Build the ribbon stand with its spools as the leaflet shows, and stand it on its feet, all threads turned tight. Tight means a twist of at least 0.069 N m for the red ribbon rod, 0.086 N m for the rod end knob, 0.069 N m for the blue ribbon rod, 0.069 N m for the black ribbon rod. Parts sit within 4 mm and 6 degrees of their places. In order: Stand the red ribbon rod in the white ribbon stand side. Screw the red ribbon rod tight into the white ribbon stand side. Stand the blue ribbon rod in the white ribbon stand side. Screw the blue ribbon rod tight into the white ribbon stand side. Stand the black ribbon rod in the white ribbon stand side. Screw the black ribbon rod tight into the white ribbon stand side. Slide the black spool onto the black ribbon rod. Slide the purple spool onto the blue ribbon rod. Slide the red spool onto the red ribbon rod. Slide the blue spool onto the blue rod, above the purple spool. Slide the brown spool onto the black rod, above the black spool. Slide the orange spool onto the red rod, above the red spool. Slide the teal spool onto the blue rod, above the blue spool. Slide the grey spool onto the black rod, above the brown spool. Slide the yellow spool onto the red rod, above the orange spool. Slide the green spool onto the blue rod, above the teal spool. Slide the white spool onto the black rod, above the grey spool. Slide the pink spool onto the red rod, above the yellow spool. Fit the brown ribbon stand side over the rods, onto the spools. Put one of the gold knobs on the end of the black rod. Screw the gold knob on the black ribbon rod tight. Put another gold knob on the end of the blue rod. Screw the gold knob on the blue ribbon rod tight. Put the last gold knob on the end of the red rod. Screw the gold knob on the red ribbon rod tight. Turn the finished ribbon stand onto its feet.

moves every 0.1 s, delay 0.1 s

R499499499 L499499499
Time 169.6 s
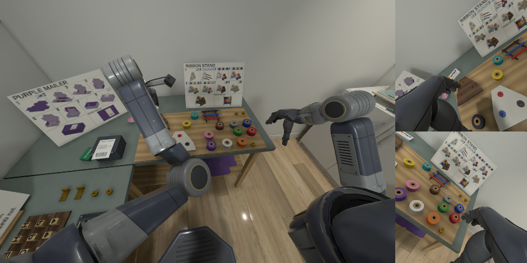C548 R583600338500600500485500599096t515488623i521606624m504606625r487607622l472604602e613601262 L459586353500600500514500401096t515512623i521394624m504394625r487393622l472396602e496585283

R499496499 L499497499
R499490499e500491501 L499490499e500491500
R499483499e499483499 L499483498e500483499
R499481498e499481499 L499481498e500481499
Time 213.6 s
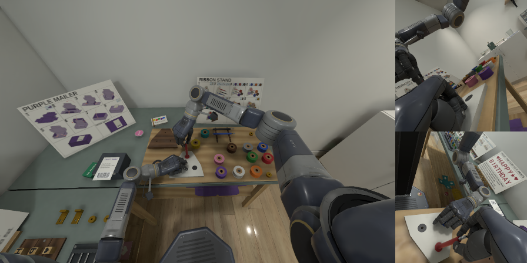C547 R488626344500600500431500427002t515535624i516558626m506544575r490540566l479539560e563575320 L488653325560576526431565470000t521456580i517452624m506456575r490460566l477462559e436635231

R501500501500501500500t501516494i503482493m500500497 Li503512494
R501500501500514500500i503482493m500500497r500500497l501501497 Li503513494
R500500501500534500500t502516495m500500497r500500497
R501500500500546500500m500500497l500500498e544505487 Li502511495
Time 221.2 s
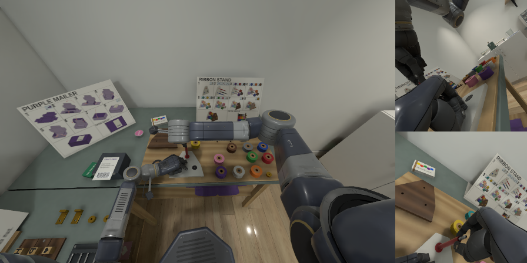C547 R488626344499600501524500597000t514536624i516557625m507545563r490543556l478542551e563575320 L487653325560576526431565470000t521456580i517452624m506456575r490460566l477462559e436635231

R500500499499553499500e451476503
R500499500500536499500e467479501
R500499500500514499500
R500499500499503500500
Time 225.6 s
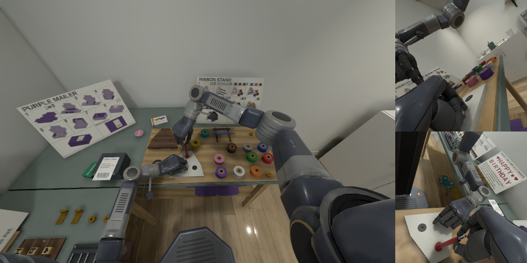C547 R488625344500600500432500427002t515535624i516559626m506543574r490540566l478539560e563575319 L488653325560576526431565470000t521456580i517453624m506456575r490460566l477462559e436635231

Rt500505498i501492497r500500499 Li503512494
R501500500500505500500t501511496i502486495m500500497r500500497l501500497
R501500500500522499500t502516494i503482493
R501500500500540499500m500500497r500500497e539507489 Li502511495
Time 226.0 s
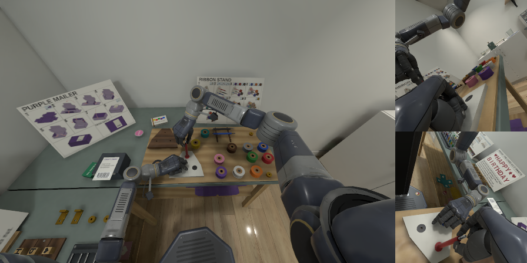C547 R488626344500600500426500433000t515536624i516558625m506543573r490540565l479539558e564576319 L488653325560576526431565470000t521456580i517453624m506456575r490460566l477462559e436635231

R501500500500548500500m500500497r500500497l501501497 L500510501i501510496
R501500500501549501500m500500497e540497486
R500500500501546501500m500500497r500500497 Li502511495
R500500500500542501500m500500497r500501497l500500498 Li503512494
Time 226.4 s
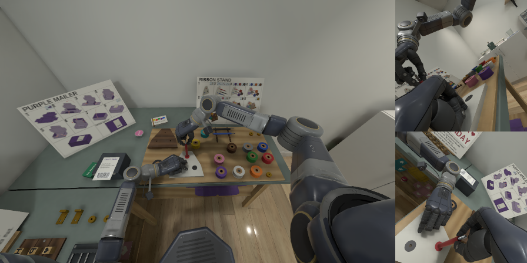C547 R488626344501600500401501488000t514536624i516557625m506544569r490540562l479540555e581577314 L488653325560576526431565470000t521456580i517452624m506456575r490460566l477462559e436635231

R500500500500539501500
R500500499500537500500t504515495m500500497r500501497l500500498 Li502511495
R500500499500537500500e496494503 Li501509496
R500500499500538500500m500500497r500501498l500501498
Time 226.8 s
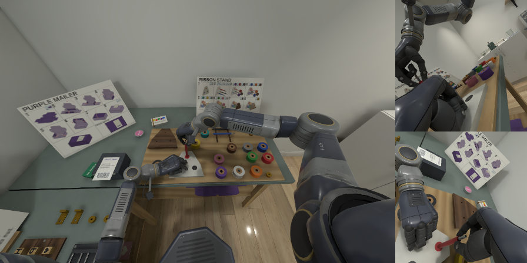C547 R488626344501600500415501553000t514536624i516557625m506544566r490541558l479540553e587572312 L488653325560576526431565470000t521456580i517453624m506456575r490460566l477462559e436635231

R500500500500542500500
R499500500500546500500
R499500500501550500500t504516494i503484494m500501499r500501499l500501499e459504514
R499500500501553500500
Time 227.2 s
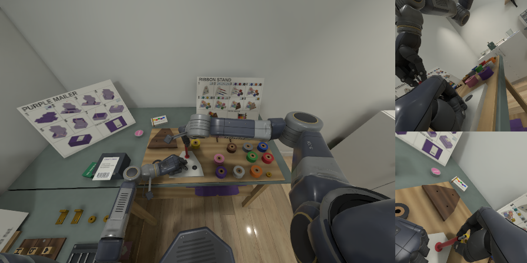C547 R488626344500600500465500593000t514536624i516557625m507544564r490541557l478541551e579573316 L487653325560576526431565470000t521456580i517452624m506456575r490460566l477462559e436635231

R499500500500554499500e445505511
R499500500500554499500
R499500499500554499500e445495504
R499500499499553499500t507517494i502486494r499501500e451477503
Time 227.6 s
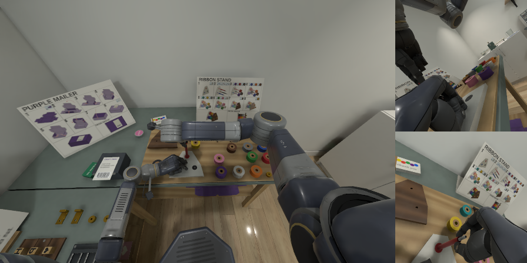C547 R488626344500600501543500590000t513535624i517556625m507545563r490542556l478542550e558576320 L488653325560576526431565470000t521456580i517452624m506456575r490460566l477462559e436635231

R499499500500536499500e467479501
R499499500500515500500
hold
R500499500499500500500 Li503514494
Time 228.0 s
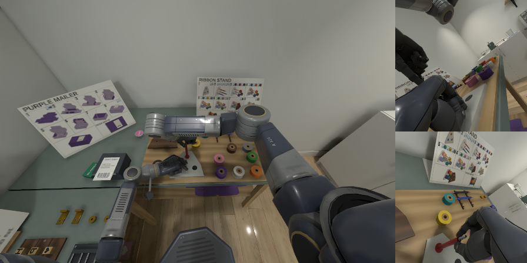C547 R488626344500600501577499564000t513536624i517557625m507545563r490543556l478542550e544570321 L488653325560576526431565470000t521456580i517452624m506456575r490460566l477462559e436635231

R500500500500500500500 Li501510496
hold
Li502511495
hold
Ri502486495
Rt504508498i501493498
R499499501499499500500t500499500i500501500e498493501
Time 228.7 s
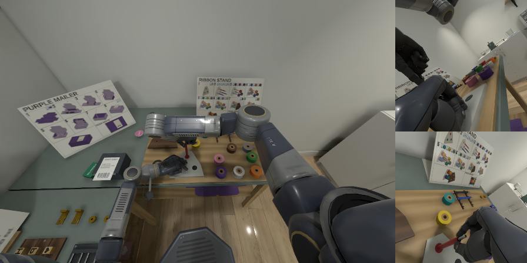C547 R488627344500600502577499564000t513536624i517557625m507545563r490543556l478542550e544571321 L488653325560576526431565470000t521456580i517452624m506456575r490460566l477462559e436635231

R498499502498485500500t500498500i500501500e509489502
R499500501498464499500t501497500i500503500
R501501500499451499500e541486502 Li502511495
R502501499499447500500t500498500
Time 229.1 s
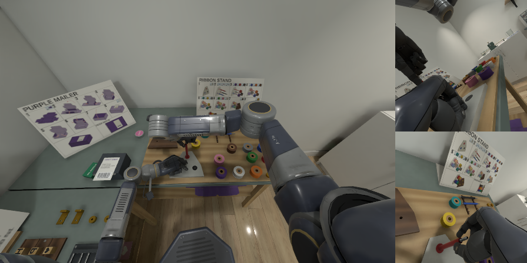C547 R488627344500600500558499582004t513533624i517558625m507545563r490543556l478542550e550567322 L488654325560576526431566470000t521456580i517452624m506456575r490460566l477462559e436635231

R501500499499446500500e553488495
R500500499499446500500 Li501510496
R501500499500448500500i499501500m500500502r500499502l500499501e549492488
R501500499500452501500t501500500i499502500m500500504r500500504l501498505
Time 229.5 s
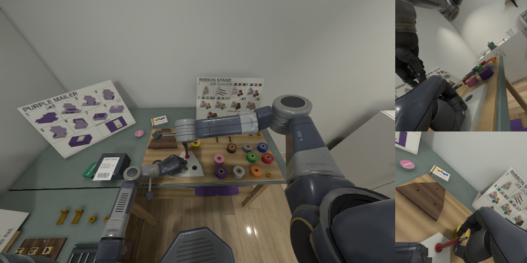C547 R488626344501600500481500598006t513531624i517560625m507545563r490543556l478542550e571562320 L488653325560576526431565470000t521456580i517452624m506456575r490460566l477462559e436635231

R501500500499456501500i499502500m500499504r500499503l500499504e530493488 Li502512495e499499501
R500500501499461501500m500499507r500498506l501498504
R500499501499465501500t501499500m500500504r500498505l501499504 Li503513494
R500499501499467500500m500501504l501499504
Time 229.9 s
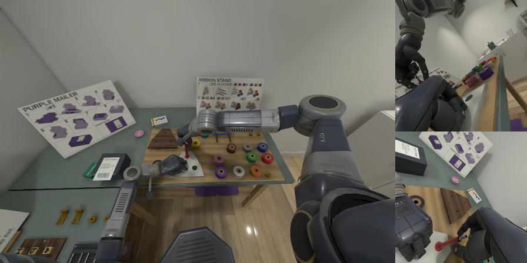C547 R488627344501600500428501570007t514531624i516562626m507544567r490542560l478540554e584559315 L487653325560576526431565470000t521456580i517453624m506456575r490460566l477462559e436635231

R499499501500468500500m500500502r500500502 Li503514494
R499500501500467501500m500500502r500500502 Li504514493
R499500500500466501500m500500502l500500501e493541499 Li503513494
R499500500500461500500e479546502 Li503512494
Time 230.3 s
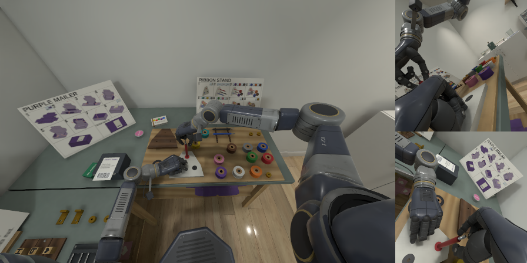C547 R488626344501600500402501520008t515530624i516563626m507544572r490540565l479539559e585566314 L488653325560576526431565470000t521456580i517453624m506456575r490460566l477462559e436635231

R500501500500454499500m500500502
R500501500500449499500
R500500500500446500500 Li502511495
R499499500499460500500 Li502511495
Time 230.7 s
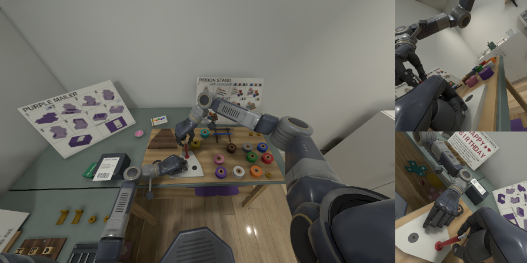C547 R488627344501600501411501455008t515530624i516563626m507544574r490540566l478539559e573579317 L488653325560576526431565470000t521456580i517453624m506456575r490460566l477462559e436635231

R499499500500482500500
Li501513494
R502499499 Li499513494
Li501514494
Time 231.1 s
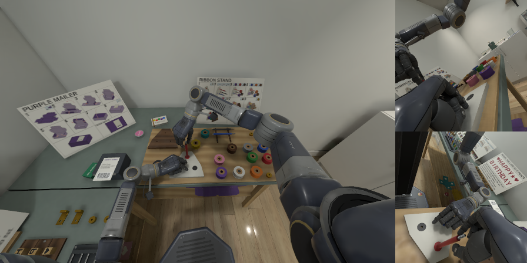C548 R488626344499600500433500426008t515530624i516563626m507544574r490540566l478539559e563577319 L488653325560576526431566469000t521456580i519452625m506456575r490460566l477462559e436635231

Li503515494
Li504515494
Li503512494
R500501499
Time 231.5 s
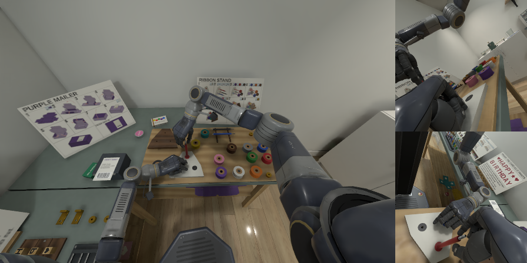C548 R488626344500600500433500426008t515530624i516563626m507544574r490540566l478539559e562577319 L488653325560576526431565470000t521456580i517453624m506456575r490460566l477462559e436635231

Li503512494
Li503512494
Li502511495
Li503512494
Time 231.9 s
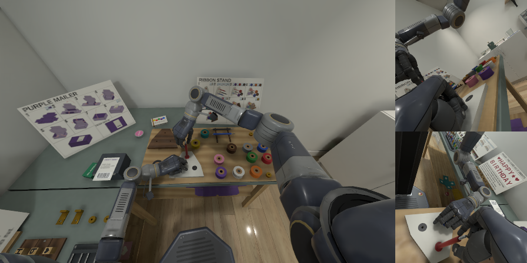C547 R488627344500600500433500426008t515530624i516563626m507544574r490540566l478539559e562577319 L488653325560576526431565470000t521456580i517453624m506456575r490460566l477462559e436635231

Rt500504500i500495500 Li503514494
Li503514494
R501500500500501500500i500495500
Rt500503500i500496500 Li503512494
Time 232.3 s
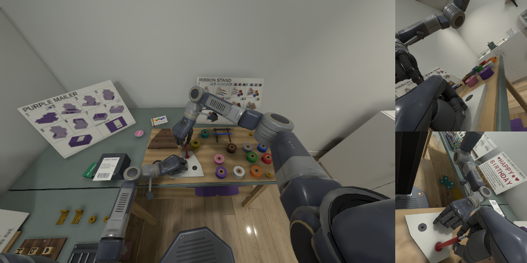C547 R488627344500600500432500426003t515533624i516559626m507544574r490540566l478539559e563577319 L488653325560576526431565470000t521456580i517453624m506456575r490460566l477462559e436635231

R500500500t500503500i500499499
R500500500500501500500t500499500i500497499e501496501 Li502511495
Rt501506498i502491497m500500499r500500499
R500500500500501500500t501512496i502485495m500500497r500500497l501501498 Li502511495
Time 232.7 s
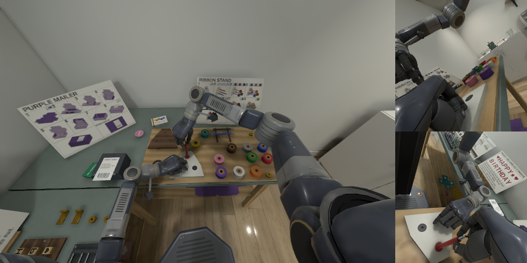C547 R488627344500600500432500427002t515534624i516559626m507544574r490540566l478539559e563577319 L488653325560576526431565470000t521456580i517453624m506456575r490460566l477462559e436635231

R500500500500506500500t502517494i503481493 Li502512494
R501500500500524500500i503483493m500500497r500500497l501501497
R501500500500541500500t501511496i502488496m500500497r500500497e540507489 Li501511495
R502499500500548500500t501509497i501490497m500500497l500500498 Li498514494
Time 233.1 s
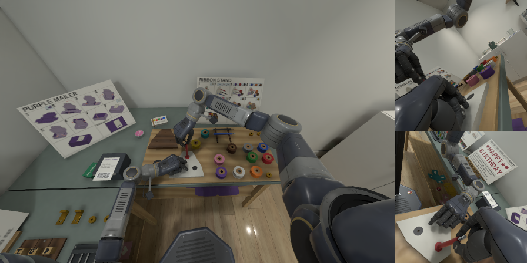C548 R488627343501600500416501446000t515535624i516556625m507544571r490540563l479540557e568578318 L487653325560575526431566469000t521456580i523451625m506456575r490460566l477462559e436635231

R502499500500549500500t501512497i502488496m500500497r500500497l500500498 Li498512495
R500500500500546501500t503513496i503485494m500500497l500500498e529491490 Li504514494
R500500500501541501500t503515495i503483493m500500497r500501497l500501498 Li504515494
R500500499501539500500t504516494i503483493m500500497r500501497l500501498e513489496
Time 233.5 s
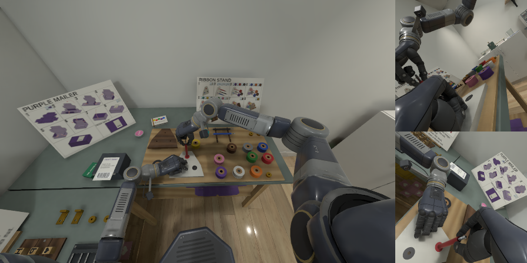C547 R488626344501600500400501506000t514535624i516557626m507544568r490540560l479540554e584577313 L487653325560576526431565470000t521456580i517452624m506456575r490460566l477462559e436635231

R500500499500538500500m500500497l500501498 Li503513494
R500500499500537500500m500500497r500501498l500501498
R500500499500538500500 Li502511495
R500500499500542500500 Li503512494
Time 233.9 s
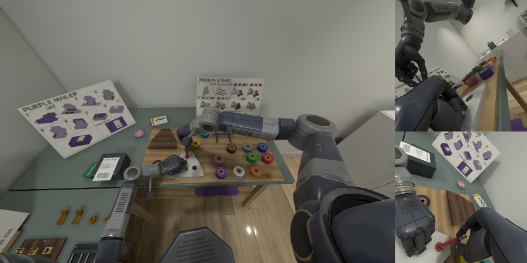C548 R488627344500600500420500560000t514536624i517557626m507544564r490541557l478541552e586573312 L488653325560576526431565470000t521456580i517453624m506456575r490460566l477462559e436635231

R499500499501546499500m500501499r500502499e469503513 Li502512495
R499500499501550499500 Li502514494
R499499500500553499500e449507513 Li504514494
R499499500500554500500 Li501512494
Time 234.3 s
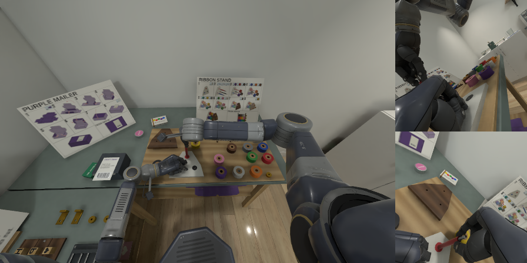C547 R488626344500600500475500597000t514535624i517557626m507545562r490543556l478542551e574575317 L487653325560576526431565470000t521456580i519453624m506456575r490460566l477462559e436635231

R499499500501555499500e444506506
R499500499500555498500e445495504
R499500499500552499500t506516495e452481503 Li503514494
R499499499501533499500 Li503513494
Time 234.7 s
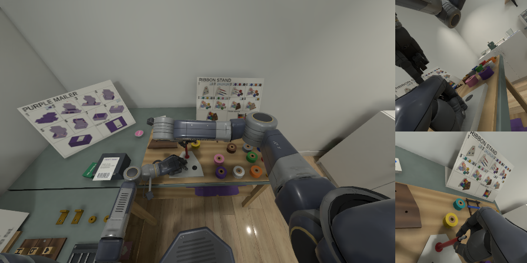C547 R488627344500600500554500584001t513535624i517556625m507545562r490543556l478542551e551577320 L487653325560576526431565470000t521456580i517452624m506456575r490460566l477462559e436635231

R499499499500512499500e487493500 Li504514494
Li503513494
R499499500 Li503514494
R499499500500500500500t505513495i502487495 Li503513494
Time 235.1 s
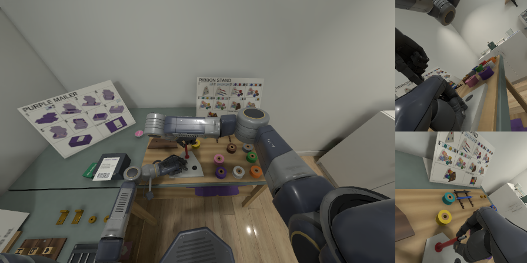C547 R488627344500600500577500564001t514535624i517556625m507545562r490543556l478542551e544573320 L488653325560576526431565470000t521456580i517453624m506456575r490460566l477462559e436635231

Rt502505499i501495499
R499499500500497500500t500499500i500501500e500494501 Li503512494
R499500500500479500500t500498500i499502500e514489503
R500500500500459500500t500497500i499502499 Li504514494
R501500500500449500500t500496500i500503499e545485502 L500510500i503514494
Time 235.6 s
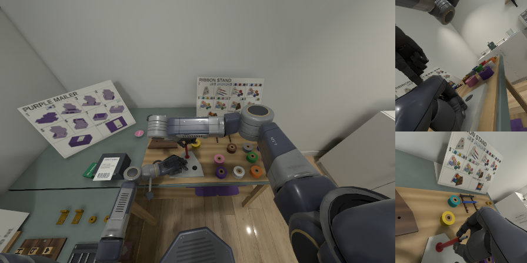C547 R488627344500600500561500579004t514534624i516559626m507545562r490543556l478542551e547570321 L488653325560576526431565470000t521456580i517452624m506456575r490460566l477462559e436635231

R501500499499447500500t500497500
R501500499499446500500t501499500i500503500m500500502r500499502l500499501e554490493 Li503513494
R501500500500447500500i499502500m500498507r500496504l500500503
R501500500500450500500m500498508r500499505l500499503e547493487
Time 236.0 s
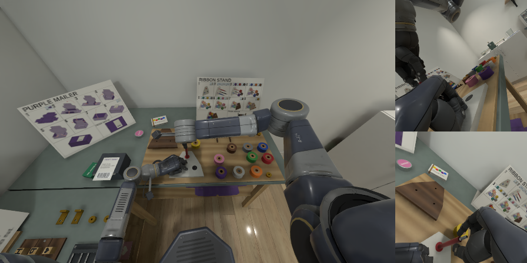C547 R488627344501600500484500599008t514531624i517562625m507545563r490543557l478541552e567565320 L487654325560576526431565470000t521456580i517453624m506456575r490460566l477462559e436635231

R500500500499453501500m499500505r500499503l501498506 Li503514494
R500500500499457501500m499501504r500501505e527491490
R500499501500463501500m500500502l500500503 Li503513494
R500499502500466501500m500500502l500500502
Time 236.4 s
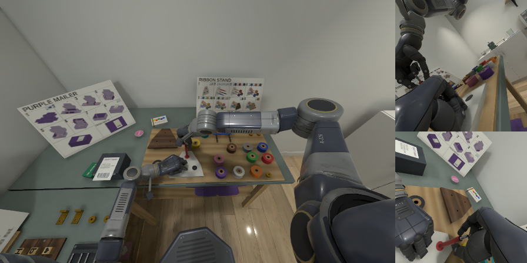C547 R488626343501600500425501566008t515531624i516563625m506544571r490541562l478539558e583561315 L487653325560576526431565470000t521456580i517453624m506456575r490460566l477462559e436634231

R500499502500467501500m500500502r500500502 Li503512494
R500500501500466501500m500500502
R500500500500465500500r500499501l501500501e493533500 Li504514494
R499500500500463500500m500500501r500499501e484542501 Li503514494
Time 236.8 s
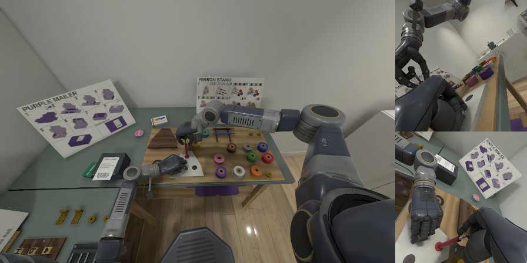C547 R488626344500600500404500528008t515531624i516563625m506544573r490541565l478539559e586565313 L487653325560576526431565470000t521456580i517452624m506456575r490460566l477462559e436635231

R500501500500457500500e472536505
R500501500500450499500 Li503513494
R499500500500447499500
R499499500500451500500
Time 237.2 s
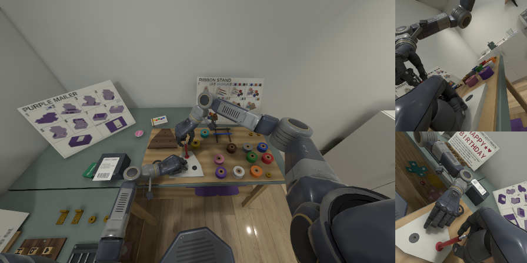C547 R488627344500600500411500455008t515531624i516563625m506544574r490540566l479539560e575579315 L487653325560576526431565470000t521456580i517453624m506456575r490460566l477462559e436635231

R499499499500471500500
Li503514494
R501500501500499499500
R501500501 Li503513494
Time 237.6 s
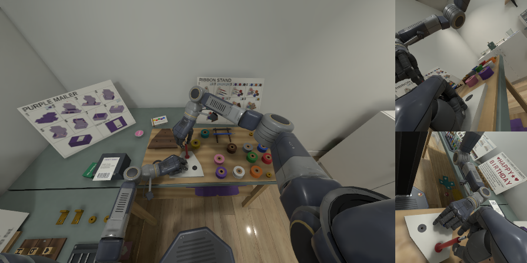C547 R488626343500600500432500426008t515531624i516563625m506544574r490540566l479539560e563578319 L488653325560576526431565470000t521456580i517453624m506456575r490460566l477462559e436635231

R500500500
Rt500504500i500496500
Li503513494
Li503513494
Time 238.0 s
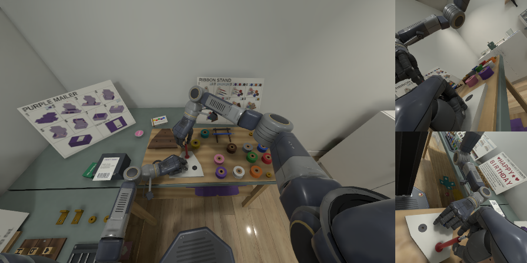C547 R488626344500600500433500426005t515533624i516561625m506544574r490540566l479539560e562578319 L488653325560576526431565470000t521456580i517452624m506456575r490460566l477462559e436635231

R500500500501501500500t500503500i500496500
Rt500499500i500496500
R500500500500501500500t500499500i500499500
Rt501506498i501495498r500500499l500500499 Li503512494
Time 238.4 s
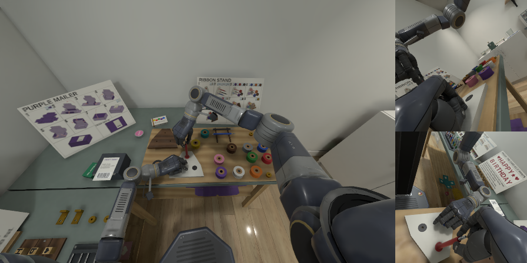C547 R488626344500600501432501427002t515534624i516559626m506544574r490540566l479539560e563578319 L487653325560576526431565470000t521456580i517452624m506456575r490460566l477462559e436635231

R501501500500501500500t501512497i502490496m500500497r500500497l500500497
R501501500500506500500t501515495i502486494e507499499 Li502512495
R500500500500524500500i502487495m500500497r500500497 Li501510496
R501500500500541500500m500500497r500500497l501501498e540507489
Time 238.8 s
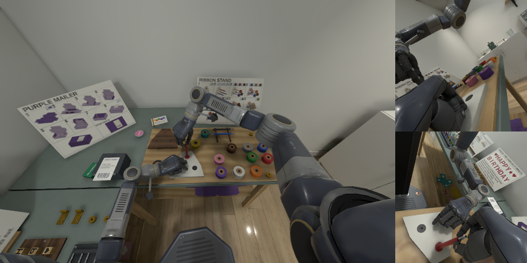C548 R488627344501600500425501433000t515535624i516557625m506544571r490540563l479539557e564578319 L488654325560576526431565470000t521456580i517452624m506456575r490460566l477462559e436635231

R501500500500548501500m500500497l501501498 L501510500i503513494
R501500500500549501500t502513496m500500497r500500497l501501498e539499486
R500500500500546501500t503513496m500500497r500500497l500500498
R500500500501542500500 Li502512495
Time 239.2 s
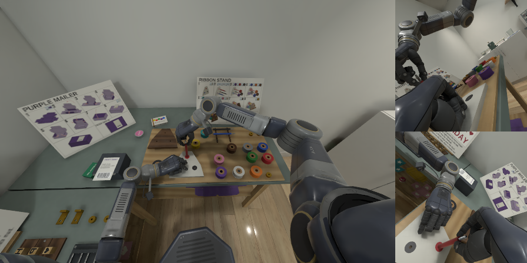C547 R488627344501600500400501499000t514536624i516557625m507544568r491540560l479540555e581579313 L487653325560576526431565470000t521456580i517452624m506456575r490460566l477462559e436635231

R500500500501540500500m500500497r499501497l500500498e511490497 Li502511495
R500500499500539500500
R500500499499539500500m500500497l500501498 Li502512495
R500500500500540500500 Li503514494
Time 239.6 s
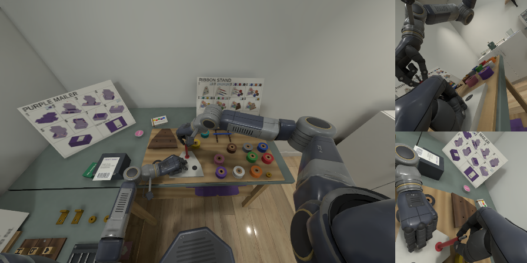C547 R488626344501600500413500549000t514536624i516557625m507544565r490541557l479540553e587575312 L487653325560576526431565470000t521456580i517452624m506456575r490460566l477462559e436635231

R500500500500544500500m500501498r500502499l500501499 Li502511495
R500500500500547500500 Li503513494
R499500500500550500500e456507513
R499500500500553499500 Li502511495
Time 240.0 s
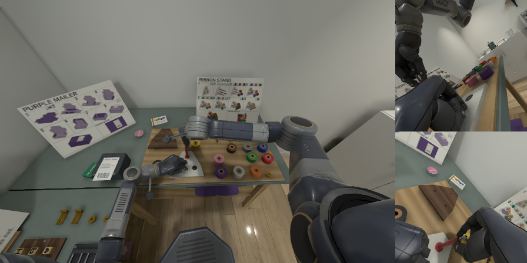C547 R488627344499600500470500595000t514536624i516557625m507545563r490543556l478542551e578577315 L487653325560576526431565470000t521456580i517452624m506456575r490460566l477462559e436635231

R500500500500555499500e443507509
R500500499500555499500e444502506
R500500499500554498500e447487505
R500500499500549499500e455476504 Li502511495
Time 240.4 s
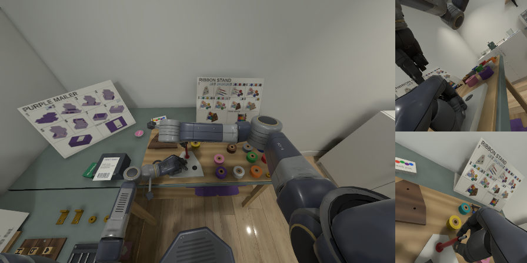C547 R488627344499600500549500587001t514536624i516557625m507545563r490543556l478542551e556580319 L487653325560576526431565470000t521456580i517451624m506456575r490460566l477462559e436635231

R500499499500530499500t504513496
hold
Li501510496
hold
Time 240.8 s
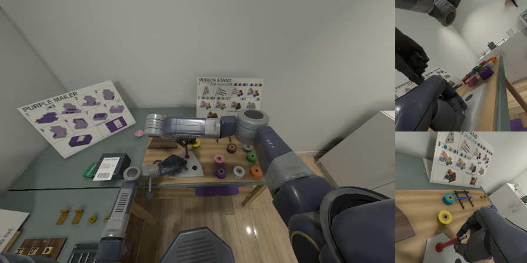C547 R488627344500600501577499564000t513536624i516557625m507545563r490543556l478542551e544574320 L488654325560576526431565470000t521456580i517451625m506456575r490460566l477462559e436635231

Li503514494
Li502511495
Rt505513496
R500498499
Li501510496
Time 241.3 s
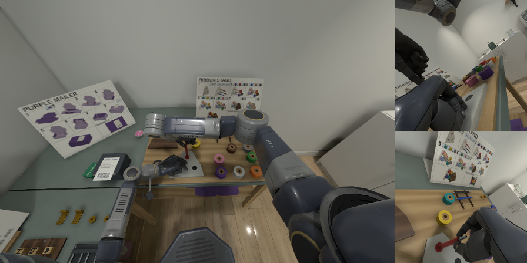C548 R488627344500600501577499564001t514536624i516557625m507545563r490543556l478542551e544574320 L487653325560576526431565470000t521456580i517451624m506456575r490460566l477462559e436635231

Li503514494
Li501510496
Ri502488496 Li502511495
Rt502506498i501494498e500494501
Rt500499500i500500499
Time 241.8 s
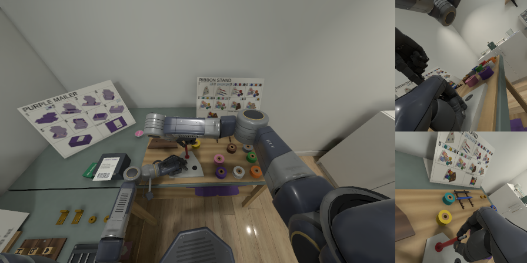C548 R488627343500600500576499564000t514536624i516558625m507545563r490543556l478542551e544574320 L487653325560576526431565470000t521456580i517451624m506456575r490460566l477462559e436635231

R500499500500486500500t500498500i500501500e509477504 Li501510496
R500499500500466500500t500497500i500502500e524468505 Li503514494
R501500499499454500500t500497500i500501500e538475503 Li501510496
R502501499499450500500 Li502511495
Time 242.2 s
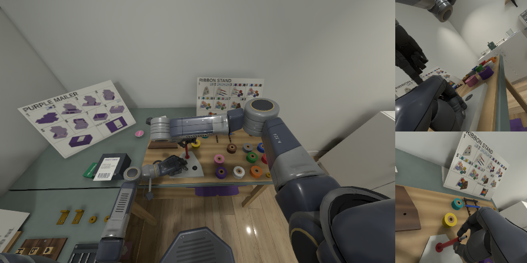C548 R488627344501600501558499581004t514534624i516560625m507545563r490543556l478542551e549566322 L488654325560576526431565470000t521456580i517451625m506456575r490460566l477462559e437635231

R502501500499449500500 Li502511495
R501500500499449500500
R500500500500449501500e549497489 Li501510496
R500499500500450501500m500500501r500500501l500500501 Li503514494
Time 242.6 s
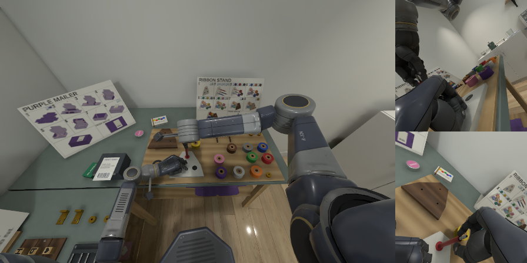C547 R488627343501600500476501597006t514532624i516561625m507545563r490543556l478542551e569561320 L487653325560576526431565470000t521456580i517451624m506456575r490460566l477462559e436635231

R501499500500455501500m500500502r500499502e533492487 Li501510496
R501500501500461501500t501499500r500498502
R501500502499466501500m500500502r500500502l500500501 Li502511495
R500499502499468501500t500499500r500500502
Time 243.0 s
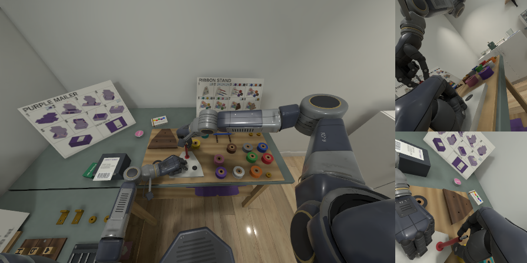C547 R488627343501600500421501562007t514532624i516562625m507545564r490541558l478542552e583558315 L487654325560576526431565470000t521456580i517451625m506456575r490460566l477462559e436635231

R500499502500468501500i499500500m500499503l500500501
R500500501500468501500i499501500m500498504r500498503l501497503 Li501510496
R500500500500471500500m500500504r500499505l501498503e497534499
R499500499500483500500t501499500i500501500m499500506l500500503
